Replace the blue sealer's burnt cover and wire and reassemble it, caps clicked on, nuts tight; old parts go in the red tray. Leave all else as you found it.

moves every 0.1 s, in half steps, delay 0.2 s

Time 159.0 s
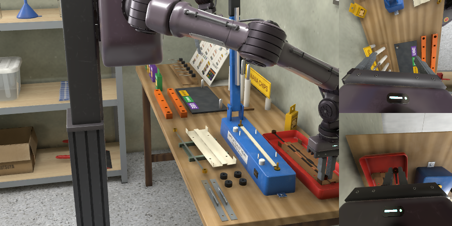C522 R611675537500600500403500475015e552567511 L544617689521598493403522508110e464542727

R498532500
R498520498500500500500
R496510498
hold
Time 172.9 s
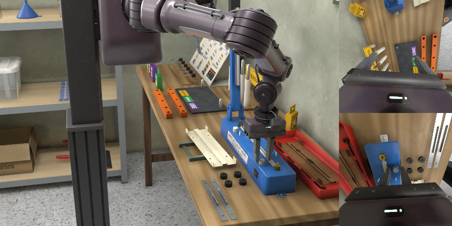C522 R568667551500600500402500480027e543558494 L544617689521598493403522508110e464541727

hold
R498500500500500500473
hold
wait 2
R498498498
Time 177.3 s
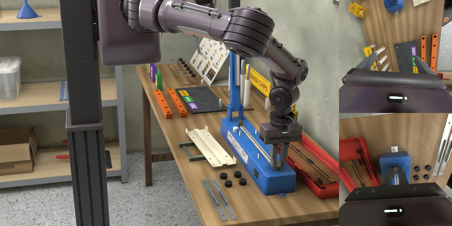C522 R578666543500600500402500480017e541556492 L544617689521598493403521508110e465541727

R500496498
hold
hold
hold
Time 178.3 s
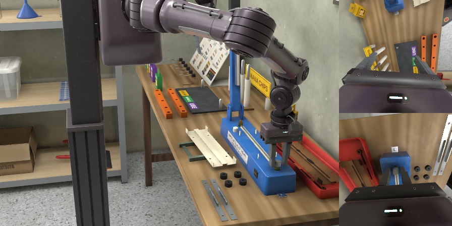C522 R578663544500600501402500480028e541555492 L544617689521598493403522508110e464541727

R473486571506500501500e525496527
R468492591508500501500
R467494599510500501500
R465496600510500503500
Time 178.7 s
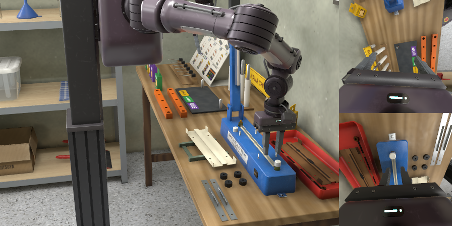C522 R572659561499600506402500480028e545555496 L544617689521598493403521508110e464542727

R465496598508500501500
R465496598508500501500e533510557
R465496598510500501500e531508560
R465496598510502501500
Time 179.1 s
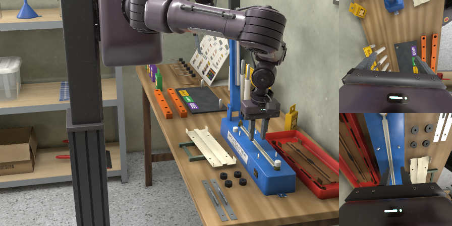C522 R565659583498599512402500480028e552558508 L544617689521598493403522508110e464542727

R465496596510500501500
R468496591510500501500
R471498581508500501500
R481510556
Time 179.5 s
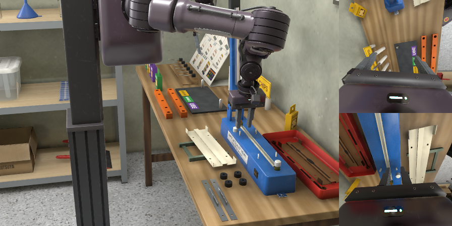C522 R558658604497598519402500481028e557561521 L544617689521598493403522508110e464541727

R490520529504500501500
R495514507
R498504498
R499500496500500500500
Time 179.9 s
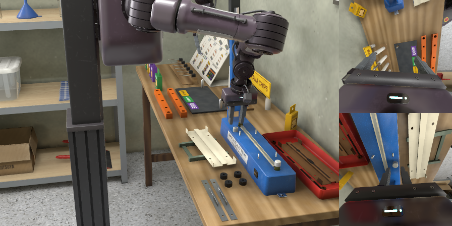C522 R556661611496598521402500481028e558565527 L544617689521598493403522507110e464541727

hold
hold
R500510498
R501522496e501504508
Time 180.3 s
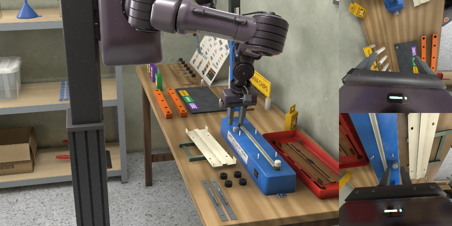C522 R556661611496598520402500481028e558565528 L544617689521598493403522508110e464541727

R501526494
R501522496500500500500
R498512498
hold
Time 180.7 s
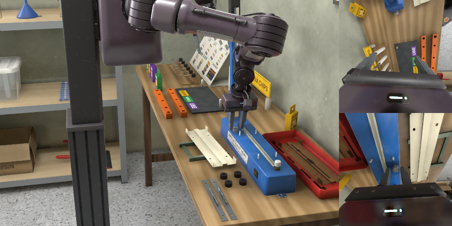C522 R556667610496598520402500481028e558567529 L544617689521598493403522508110e464541727

R498500498
R498500498500500500472
hold
R498498498
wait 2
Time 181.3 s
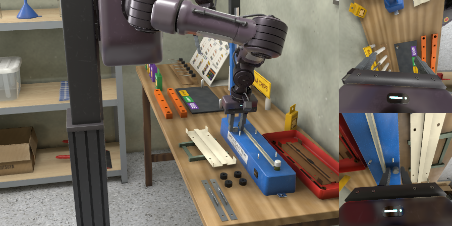C522 R556667610496598520402500481018e558567529 L544617689521598493403522508110e464542727

hold
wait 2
R498482498
R500462500
R506454513
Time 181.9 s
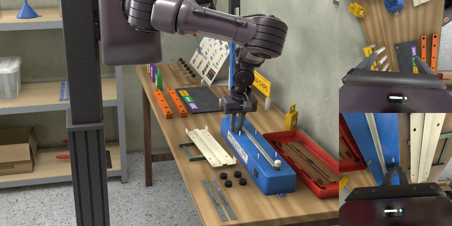C522 R556666610496598520402500481017e558566528 L544617689521598493403522508110e464542727

R513458528
R521474543
R526490552
R519506537
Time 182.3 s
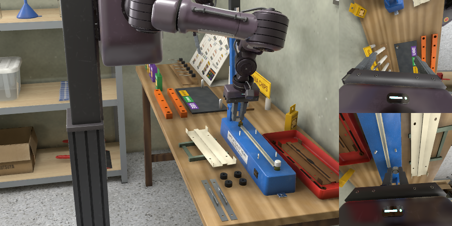C522 R559658616496598520402500481017e559563533 L544617689521598493403522508110e464542727

R508516515
R502512502
R498504498
hold
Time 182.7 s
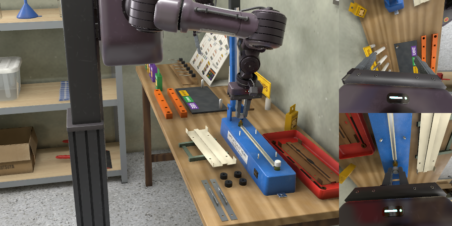C522 R562660622496598520402500481017e560564539 L544617689521598493403522507110e464541727

hold
hold
R498502498
R498508498
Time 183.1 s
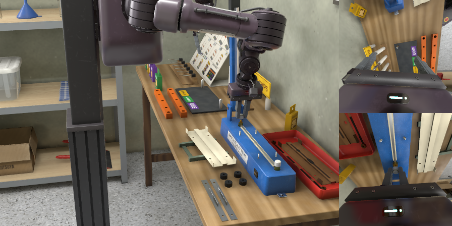C522 R562660622496598520402500481017e560565539 L544617689521598493403522508110e464541727

R498510498
R498510498
R499508496
R498510498
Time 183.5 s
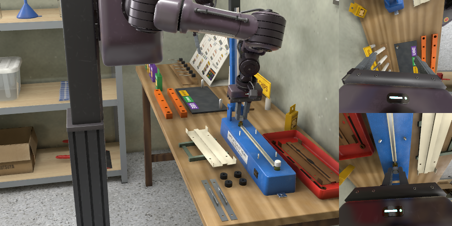C522 R562662622496598520402500481017e560566539 L544617689521598493403522508110e464541727

R498506498
R498502498
hold
hold
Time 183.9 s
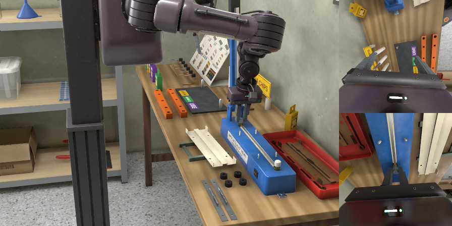C522 R562664622496598520402500481017e559567539 L544617689521598493403522508110e464541727

R498504498
R498510498
R498514498
R498518498
R498522498500500500500
R498526498e499508508
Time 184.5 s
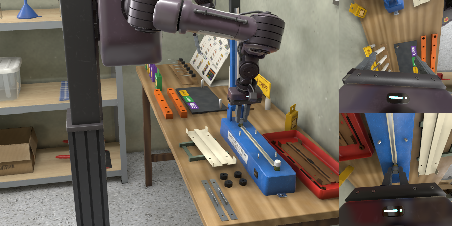C522 R562664622496598521402500481017e559567539 L544617689521597493403522508110e465541727

hold
hold
R499516496
R499510496
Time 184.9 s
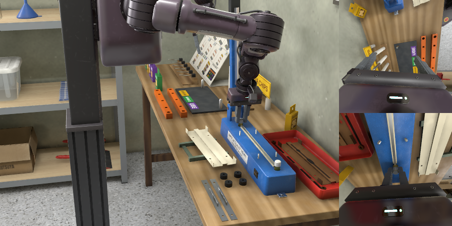C522 R562665622496598521402500480017e559567540 L544617689521598493403522508110e465541727

R498504498
R498500498500500500511
hold
R498498498
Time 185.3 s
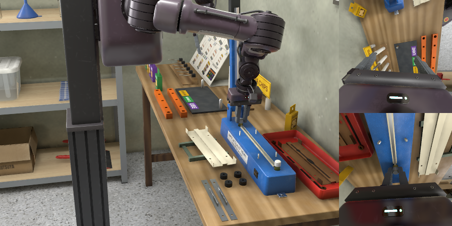C522 R562665622496598521402500480017e559567539 L544617689521598493403521507110e465542727

hold
hold
hold
hold
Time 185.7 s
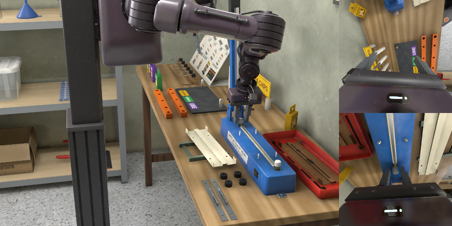C522 R562665622496598521402500480028e559567539 L544617689521598493403522508110e464542727

hold
R496482498498500500500
R493466495
R478466485496498498500
R457476472492498497500
R438488462490496497500
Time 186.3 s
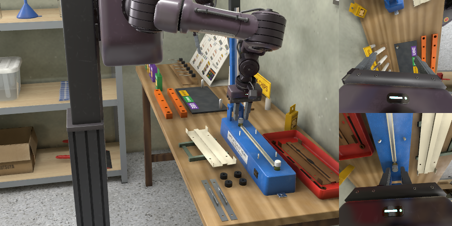C522 R561660621496598520402500480028e560564538 L544617689521598493403522508110e464542727

R426496452488494496500e501492494
R420500449488494498500e500496498
R422504452488496498500e500504502
R429520457488496498500e498514514
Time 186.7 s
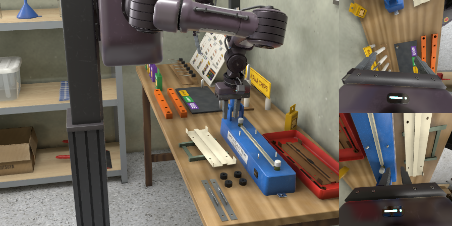C522 R547658612498599512403501477028e560562536 L544617689521598493403522508110e464542727

R444536467490496499500
R468552480490496497500
R489560491490496497500
R498552498
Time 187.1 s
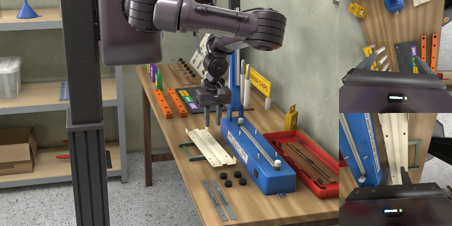C522 R533665604500600503404501474028e559567540 L544617689521598493403522508110e465541727

R500536498
R498516498500500500500
R498504498
hold
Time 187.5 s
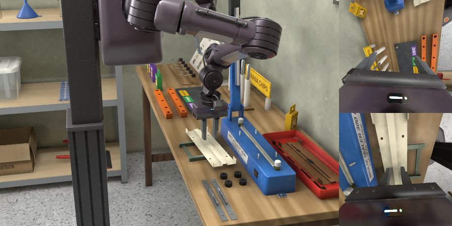C522 R533674604501600500404500473028e558572543 L544617689521598493403521507110e465541727

hold
R498512500
R498524500500498500500
R500528500
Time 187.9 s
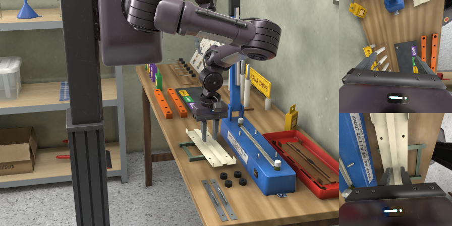C522 R533675604500600500404500472028e558573543 L544617689521598493403522508110e465541727

R500524500
R498514498
R498502498502500500500
hold
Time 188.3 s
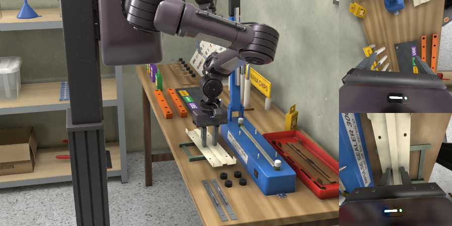C522 R533680605500600500404500472028e557576544 L544617689521598493403522508110e465541727

R500498498500500500486
hold
R498500498
hold
